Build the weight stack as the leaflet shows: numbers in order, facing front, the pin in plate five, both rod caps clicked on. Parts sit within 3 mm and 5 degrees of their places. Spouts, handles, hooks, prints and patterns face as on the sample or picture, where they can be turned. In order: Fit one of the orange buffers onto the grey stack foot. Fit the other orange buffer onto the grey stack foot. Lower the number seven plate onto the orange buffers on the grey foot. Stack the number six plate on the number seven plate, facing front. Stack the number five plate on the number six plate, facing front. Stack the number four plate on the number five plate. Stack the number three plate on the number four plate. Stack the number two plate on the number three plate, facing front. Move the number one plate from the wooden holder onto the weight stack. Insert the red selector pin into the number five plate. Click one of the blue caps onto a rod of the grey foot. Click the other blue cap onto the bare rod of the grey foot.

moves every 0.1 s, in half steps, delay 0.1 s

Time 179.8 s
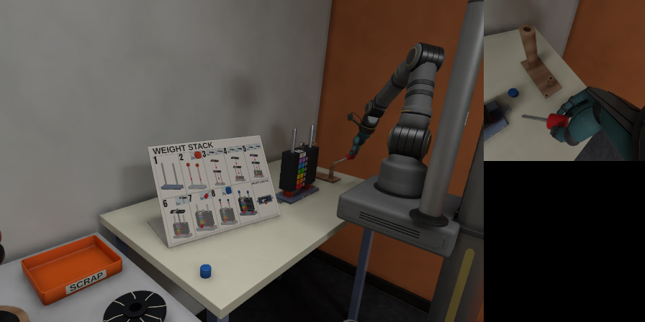C517 R622588577453583470537549579020t512521603i518553606m503553607e640489507

R514528453484530530500
R514528453486530531500
R512528452486530531500
R512528452485530528500
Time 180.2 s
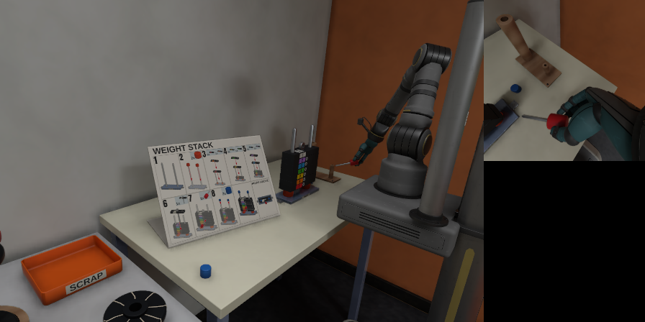C517 R624592568433570474541563566020t512521603i518553606m503553607e644490505

R511530454485530528500
R511530454485530528500e542510489
R511530454485530528500
R509528453485530528500
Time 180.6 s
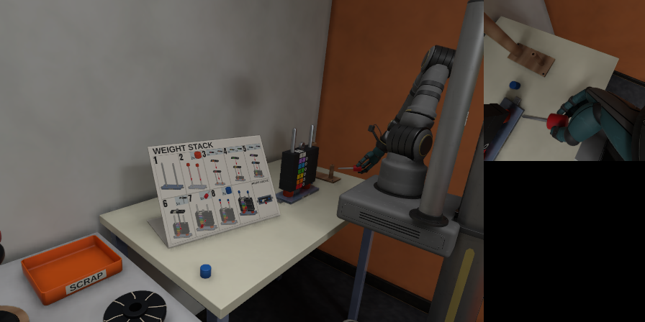C517 R626597560418554483539576552020t512521603i518553606m503553607e650491503

R509530453485530528500
R507530454485530528500
R504528459485530528500
R503524465487526525500
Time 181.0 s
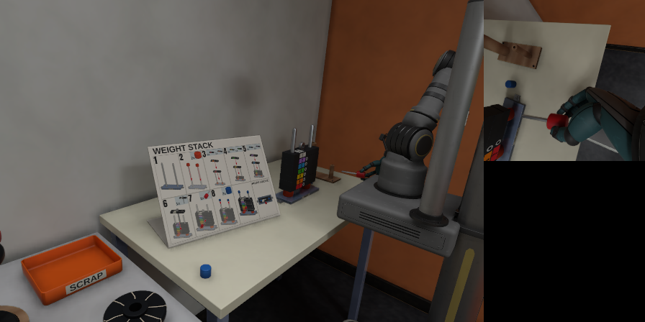C517 R627601551407537496533587537020t512521603i518553606m503553607e659494501

R499520477490520519500
R495514488493512512500
hold
hold
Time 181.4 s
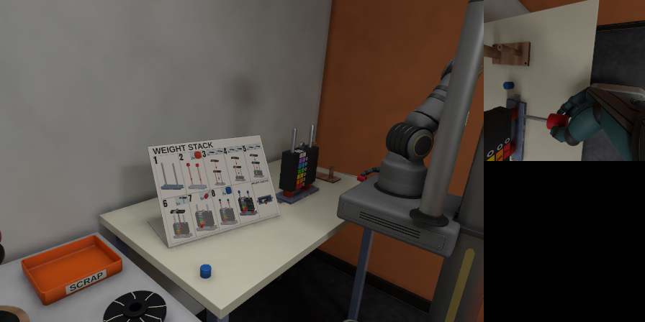C517 R626603548404526505526592528020t512521603i518553606m503553607e666498500

hold
hold
hold
R499504502
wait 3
B499504500
B497515500
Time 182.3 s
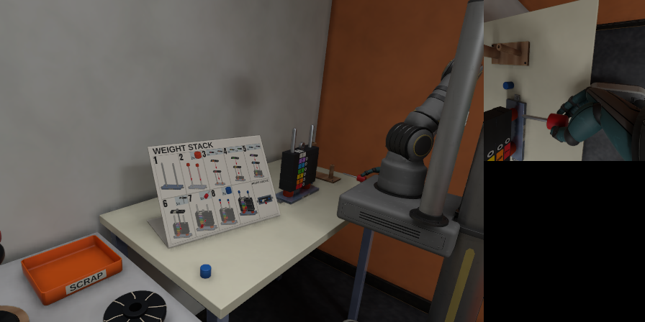C517 R626604548404526505526592528020t512521603i518553606m503553607e666499500

R498502499500502500500 B494530500
B491544500
B489552500
B488554499
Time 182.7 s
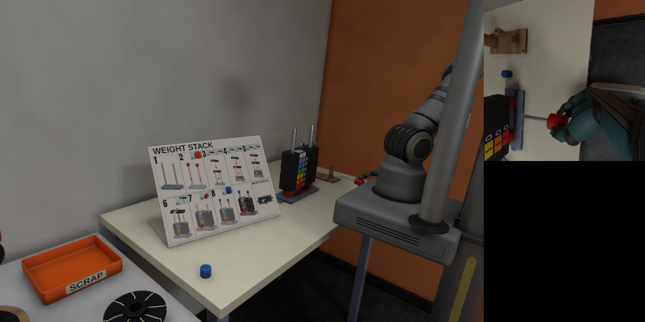C517 R619604535404526506526592528020t512521603i518553606m503553607e660499490

B489550499
B492540500
B495525500
hold
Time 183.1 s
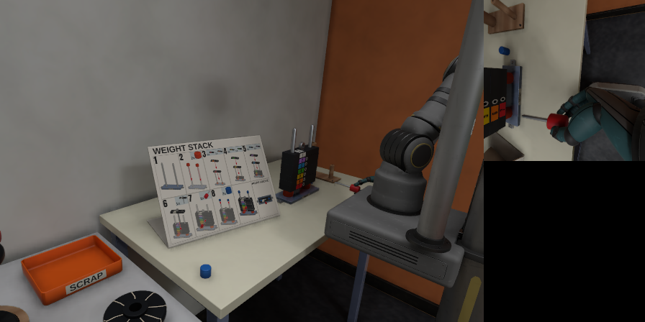C517 R609603518404526506527592528020t512521603i518553606m503553607e650499472

hold
hold
hold
hold
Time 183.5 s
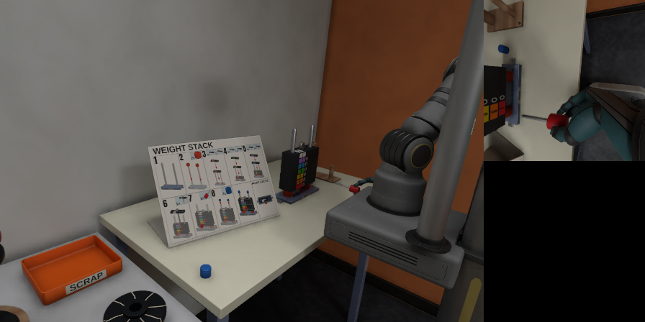C517 R609604518404526506526592528020t512521603i518553606m503553607e649499470

hold
hold
R488502510
R475502521498502499500
R457502538498504499500
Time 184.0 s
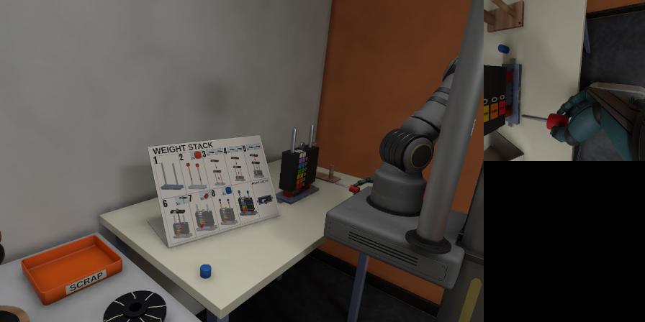C517 R608604518404526506526592528020t512521603i518553606m503553607e649499470

R441502552499506497500
R428502564499506497500
R422500570497508496500
R427502565497508496500
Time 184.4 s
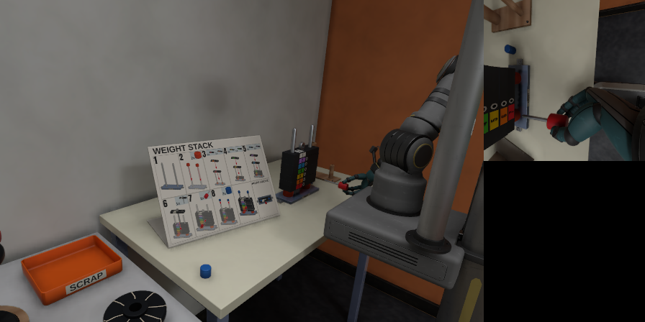C517 R599604526404527509528592526020t512521603i518553606m503553607e647500476

R439502556
R454502539498504499500
R470500527498504499500
R483502516
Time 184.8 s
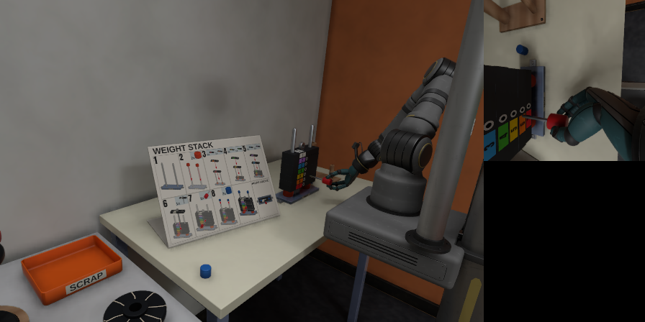C517 R588604537405529511531592524020t512521603i518553606m503553607e643502484

hold
hold
hold
hold
